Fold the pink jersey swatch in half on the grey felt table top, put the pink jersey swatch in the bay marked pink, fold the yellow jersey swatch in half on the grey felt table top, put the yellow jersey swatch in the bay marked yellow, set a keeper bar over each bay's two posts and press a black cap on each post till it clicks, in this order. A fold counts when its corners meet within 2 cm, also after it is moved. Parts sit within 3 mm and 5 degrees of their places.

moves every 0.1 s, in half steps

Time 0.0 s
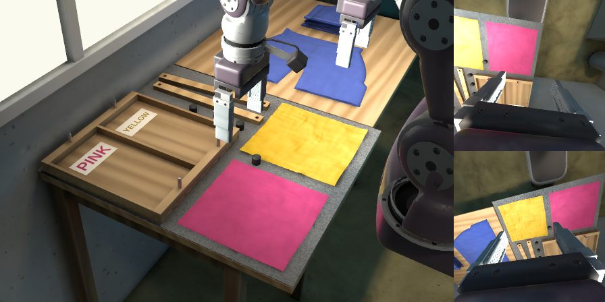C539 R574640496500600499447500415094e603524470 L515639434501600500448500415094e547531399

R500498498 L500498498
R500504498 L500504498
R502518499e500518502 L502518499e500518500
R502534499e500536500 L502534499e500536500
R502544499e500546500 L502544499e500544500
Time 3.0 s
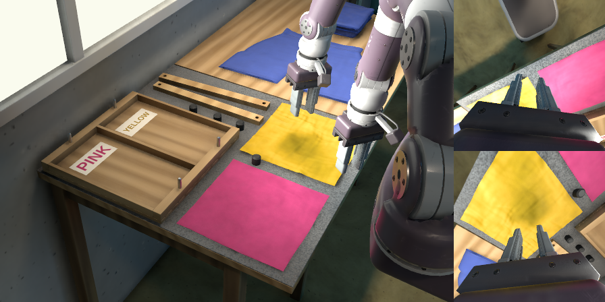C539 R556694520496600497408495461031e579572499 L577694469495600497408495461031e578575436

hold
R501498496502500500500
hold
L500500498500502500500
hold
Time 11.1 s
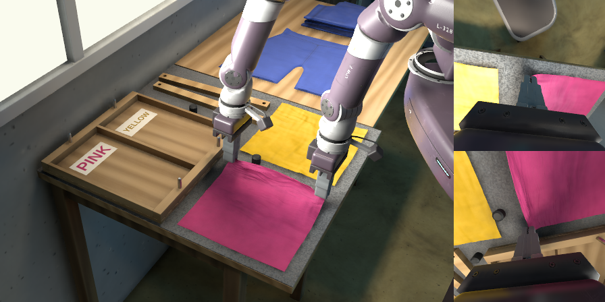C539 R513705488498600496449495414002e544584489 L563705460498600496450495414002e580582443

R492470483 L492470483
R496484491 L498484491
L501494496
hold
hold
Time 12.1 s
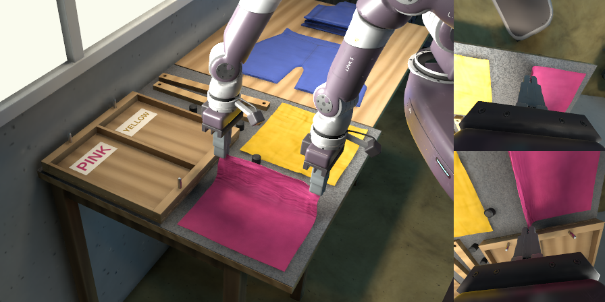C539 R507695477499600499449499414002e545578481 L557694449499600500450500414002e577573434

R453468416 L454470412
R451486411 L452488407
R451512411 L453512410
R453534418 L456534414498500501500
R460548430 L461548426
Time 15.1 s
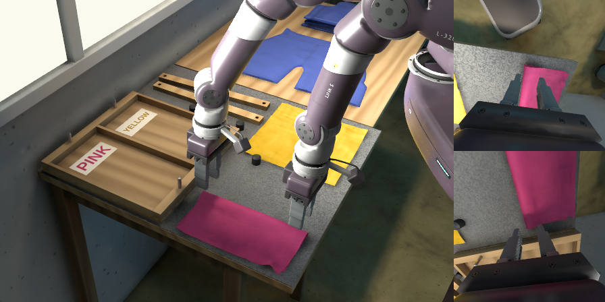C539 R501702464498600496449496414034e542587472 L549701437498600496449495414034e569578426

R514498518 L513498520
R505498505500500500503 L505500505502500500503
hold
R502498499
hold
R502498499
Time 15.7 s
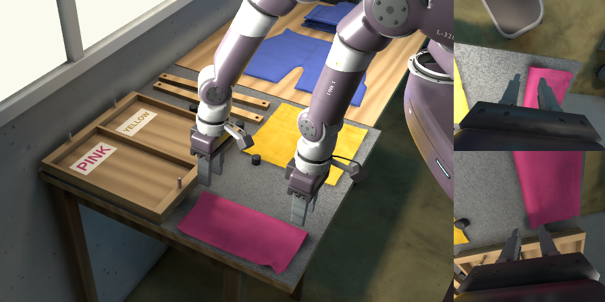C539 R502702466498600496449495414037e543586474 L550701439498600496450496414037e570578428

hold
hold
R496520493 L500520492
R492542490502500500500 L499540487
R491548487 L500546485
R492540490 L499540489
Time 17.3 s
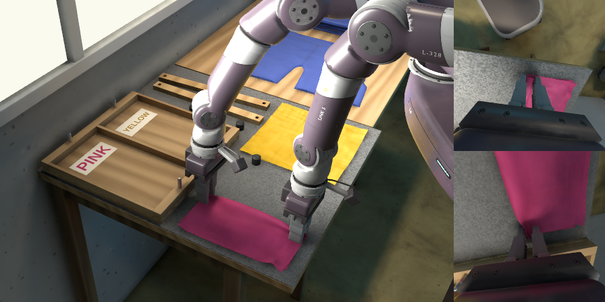C539 R500714463498600497449496414016e540598471 L548713436497600496450495414016e566589428

R495500488502500500492 L497502489500500498492
R495500486 L495502486
R495502488500500500495 L495502486500500500500
R497500489 L497500487
R496500491 L499500489
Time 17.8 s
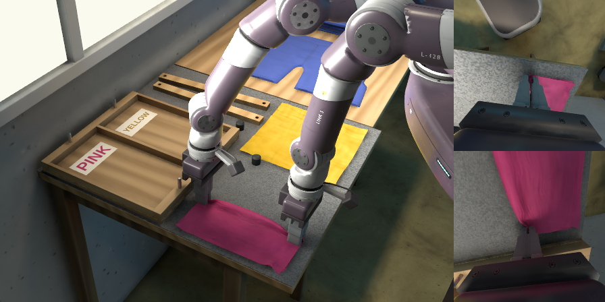C539 R498714460498600497449496414003e540599470 L547713433498600497450496414008e565589426

hold
R499494496 L500496494
R500476494 L498476491
R498458491 L496456491
R497450489 L495450488500500500495
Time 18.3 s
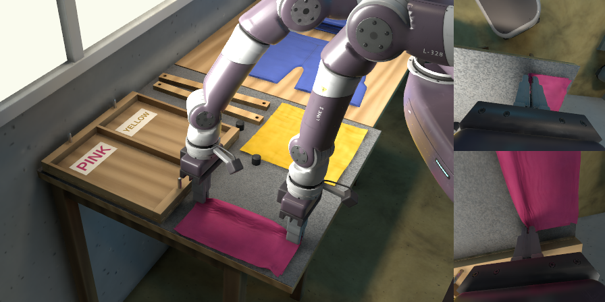C539 R497710459497600497449496414003e540596469 L546709432498600496450496414007e565584424

R497456487 L495458486
R496474491 L498476491
R499490496 L501490496
hold
hold
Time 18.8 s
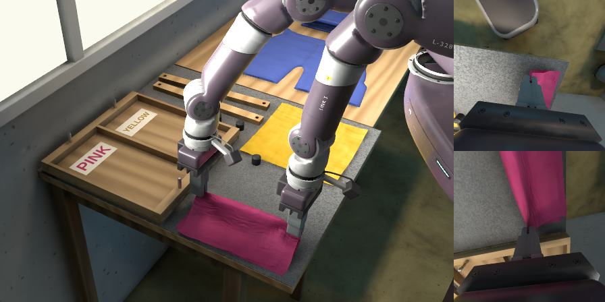C539 R496704457498600497449496414003e541592468 L545703430498600496449496414003e566579422

hold
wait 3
L500500500
hold
hold
hold
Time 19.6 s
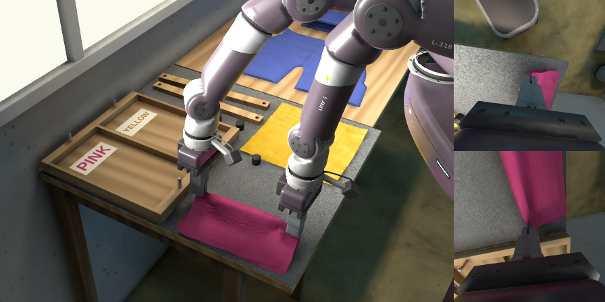C539 R496704457498600497449496414003e541592468 L545703430498600496449496414003e566580422

R506516508 L507516506
R511534515 L511534513
R512540518 L512540518
R511534515500498500528 L511532515
R506518508 L509518506
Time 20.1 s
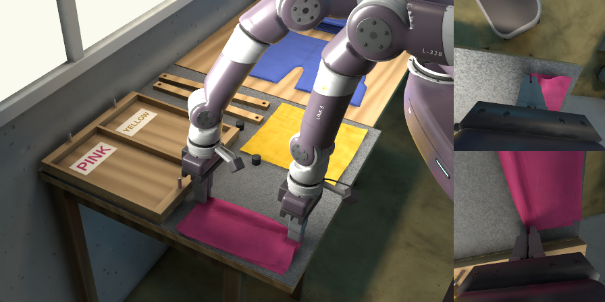C539 R498712461498600497450496413023e540597470 L547711433498600496449496414003e565586425

R504500501
R502480499
R502468499
R503462503
R507460506500500500506 L502500500
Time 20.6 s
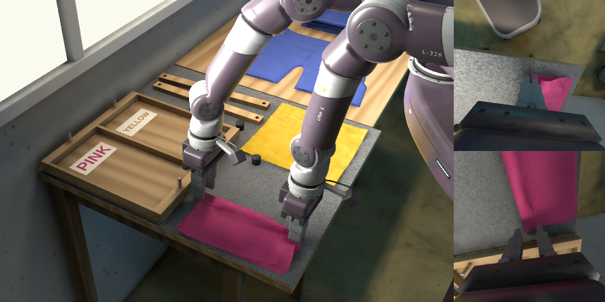C539 R499706461498600497450496413031e541593470 L547711433498600496449496414003e565587426

R508466508
R508474510
R507486506
R504494501
hold
hold
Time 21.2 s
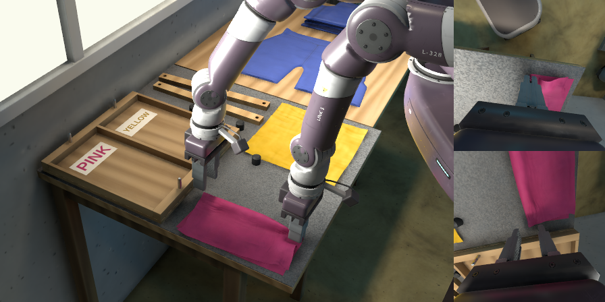C539 R500702463498600497450496413037e542588472 L547711434498600496449496414003e565587426

hold
R502510484502500499486
R500524467502500499471
R499534454504502499500
R498534452504502499495
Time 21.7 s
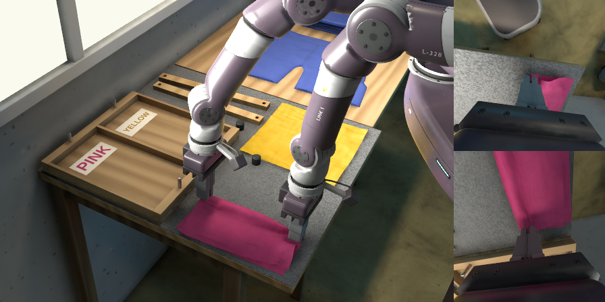C539 R499708456499600499449499414000e541593467 L547711434498600496449496414003e565587426

R499530465502500499500
R501524480
R502520492500500500500
R500518498
R500510506
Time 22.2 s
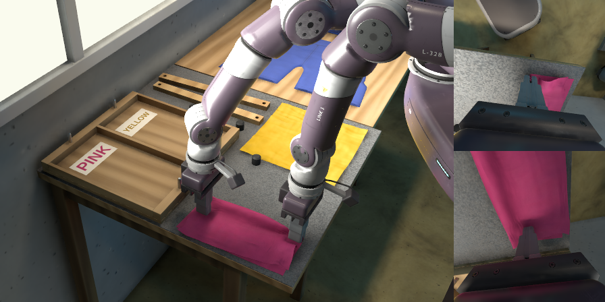C539 R499714452500600500449500414000e541601464 L547711434498600496449496414003e565587426

R499502512
R500500516
R500496516
R501476511
R504456507500500500521
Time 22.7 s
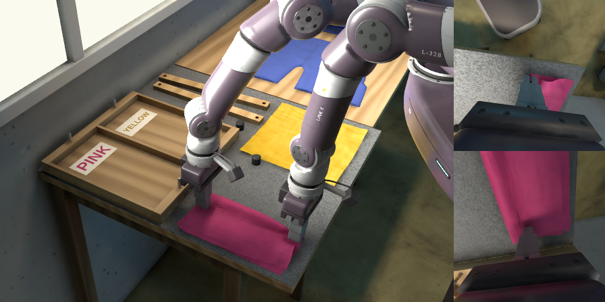C539 R499711456500600500449500414000e540599466 L547711434498600496449496414003e565587426

R508450518498500501500
R510454534497500503534
R509464537497500503500
R509476531496500501500
R506488518
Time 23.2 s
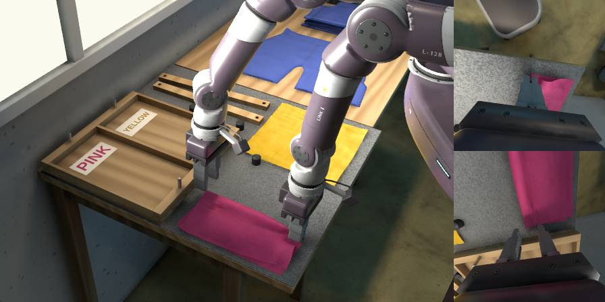C539 R500702464498600496449496414036e542588472 L547711434498600496449496414003e565587426

R503496505500500500500
hold
R500498498
hold
hold
hold
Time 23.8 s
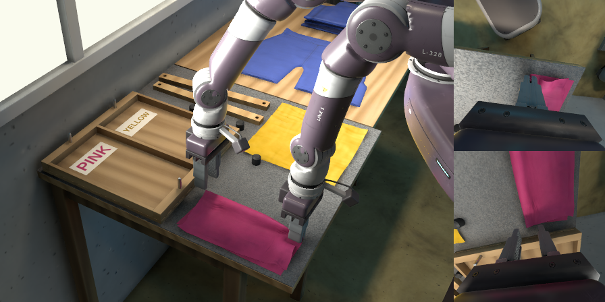C539 R500702464498600497449496414036e542587472 L547711434498600496449496414003e565587426

R503520497
R503540495
R503546495
R503538495
R503530497
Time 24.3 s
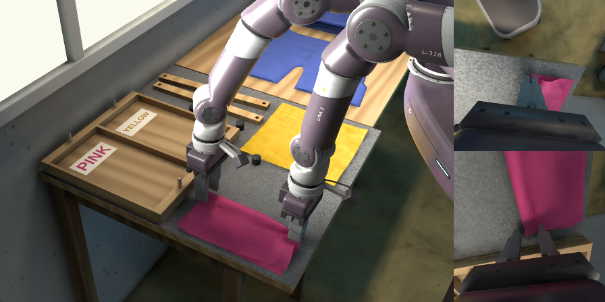C539 R501712463499600497449496414036e541595472 L547711434498600496449496414003e565587426

R502524499
R502512499
R502502499
hold
hold
R499498496500500500490
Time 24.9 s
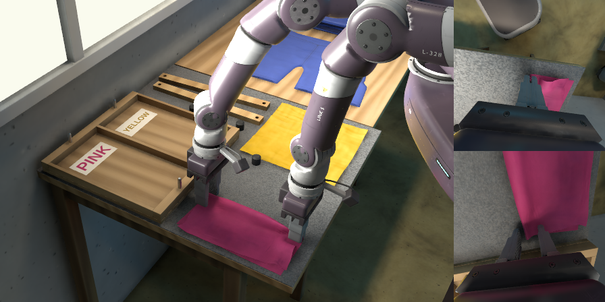C539 R501714463498600497449496414036e540598471 L547711434498600496449496414003e565587426

R496498491500500500480
R495500488
R495500488500500502492
R497500489
R496500491500500500495
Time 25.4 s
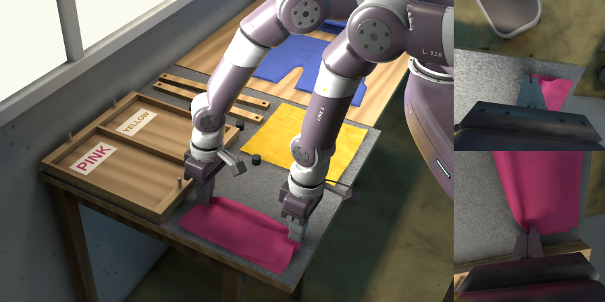C539 R499714460498600496449496414003e540599470 L547711434498600496449496414003e565587426

R496498491
R496498491
hold
hold
hold
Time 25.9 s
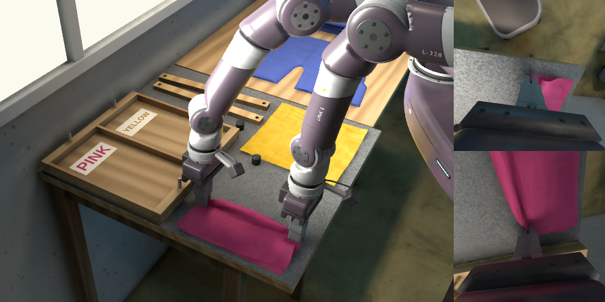C539 R498714459498600496449496414003e540599469 L547711434498600496449496414003e565587426

R502478499 L501486496
R502460499 L501474496
R501456496 L501468494
R501464496 L499468496
R500478498 L501480496
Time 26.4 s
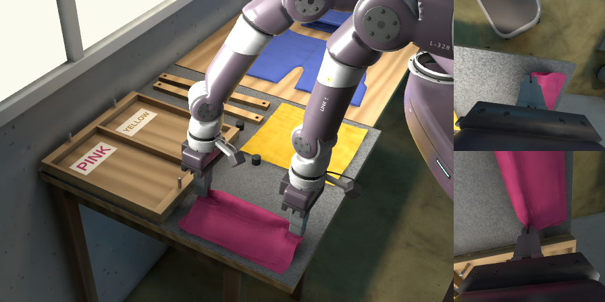C539 R498706458498600496449496414003e541593469 L547705433498600497449496414003e566582424

L500492498
hold
hold
hold
R503514503 L506514501
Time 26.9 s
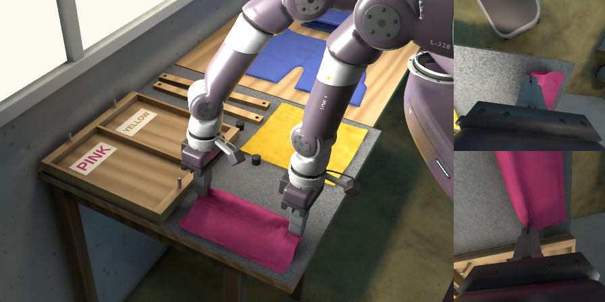C539 R498706459498600496449496414003e541592469 L547705433498600496449496414003e566581424

R507528506 L507526506
R506532508 L506530508
R504526507500500500527 L506524508
R505514503 L505512503
R504498501
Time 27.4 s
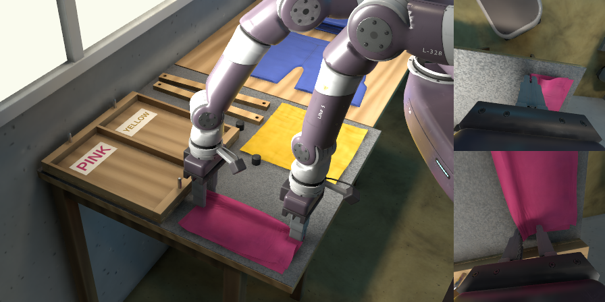C539 R499712460498600496449496414030e540598470 L548711434498600496449496414003e566587426

R502474500
R503458503500500502506
R510458511497500503500
R513468516495498505500
R510482511
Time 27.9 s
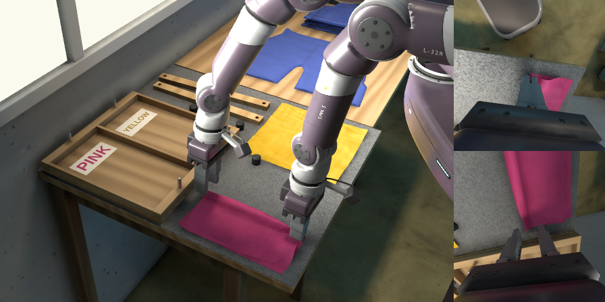C539 R501704463495600494450492414036e542589472 L548711434498600496449496414003e566587426

R505492503
hold
hold
hold
R503516495500502500503
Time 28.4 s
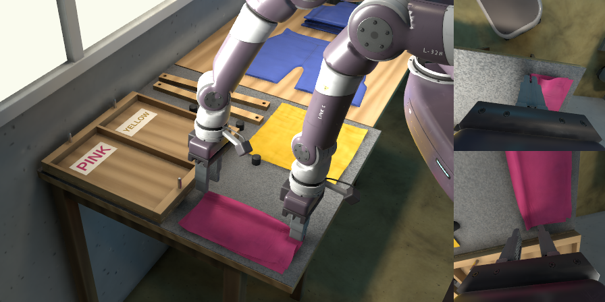C539 R501704463496600494450492414036e542588473 L548711434498600496449496414003e566587426

R507532489498502500500
R507536489
R506532493
R503526497
R502520499
